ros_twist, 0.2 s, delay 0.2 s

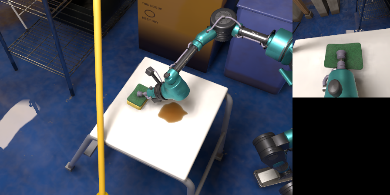R 634 -389 589, 66 -50 -56, -60 -80 0, 40. Camera 837 350 1606, -18 -57 -80, -95 30 0

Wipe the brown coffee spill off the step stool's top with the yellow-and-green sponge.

twist: {linear: {x: -0.091, y: 0.114, z: -0.004}, angular: {x: 0.01, y: 0.06, z: 0.01}}
gripper: {position: 0.040}
